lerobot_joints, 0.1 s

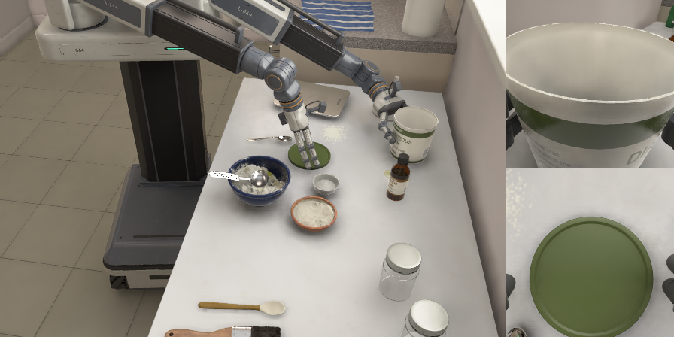R joints -61 78 246 11 -60 57, 371 484 33, 0 35 -94, 100 -1 0, 126, tips 0 -73 145, 12 72 146, -12 71 147. L joints 79 62 158 91 -54 -24, 361 762 66, 89 37 -27, 39 -92 1, 107, tips 0 64 146, 12 -61 147, -12 -60 147. Torso joints 656. Camera 1469 314 872, -77 1 -64, 2 100 -1
{"right_j1.pos": -60.5, "right_j2.pos": 77.6, "right_j3.pos": 246.0, "right_j4.pos": 11.4, "right_j5.pos": -59.8, "right_j6.pos": 57.0, "right_grip.pos": 100, "right_thumb_x.pos": 0.0, "right_thumb_y.pos": -73.0, "right_thumb_z.pos": 145.3, "right_index_x.pos": 11.5, "right_index_y.pos": 71.9, "right_index_z.pos": 146.3, "right_middle_x.pos": -11.5, "right_middle_y.pos": 70.9, "right_middle_z.pos": 146.6, "left_j1.pos": 79.5, "left_j2.pos": 61.7, "left_j3.pos": 158.0, "left_j4.pos": 91.2, "left_j5.pos": -53.9, "left_j6.pos": -23.8, "left_grip.pos": 85, "left_thumb_x.pos": 0.0, "left_thumb_y.pos": 63.6, "left_thumb_z.pos": 145.6, "left_index_x.pos": 11.5, "left_index_y.pos": -61.2, "left_index_z.pos": 147.0, "left_middle_x.pos": -11.5, "left_middle_y.pos": -59.9, "left_middle_z.pos": 147.1, "t1.pos": 655.9}

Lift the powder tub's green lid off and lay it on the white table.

{"right_j1.pos": -59.9, "right_j2.pos": 81.4, "right_j3.pos": 225.4, "right_j4.pos": 12.7, "right_j5.pos": -61.7, "right_j6.pos": 56.5, "right_grip.pos": 100, "right_thumb_x.pos": 0.0, "right_thumb_y.pos": -75.1, "right_thumb_z.pos": 145.3, "right_index_x.pos": 11.5, "right_index_y.pos": 73.7, "right_index_z.pos": 146.4, "right_middle_x.pos": -11.5, "right_middle_y.pos": 73.3, "right_middle_z.pos": 146.7, "left_j1.pos": 81.1, "left_j2.pos": 61.7, "left_j3.pos": 148.3, "left_j4.pos": 90.4, "left_j5.pos": -55.3, "left_j6.pos": -23.8, "left_grip.pos": 100, "left_thumb_x.pos": 0.0, "left_thumb_y.pos": 75.4, "left_thumb_z.pos": 145.1, "left_index_x.pos": 11.5, "left_index_y.pos": -71.4, "left_index_z.pos": 147.4, "left_middle_x.pos": -11.5, "left_middle_y.pos": -73.1, "left_middle_z.pos": 147.1, "t1.pos": 656.0}
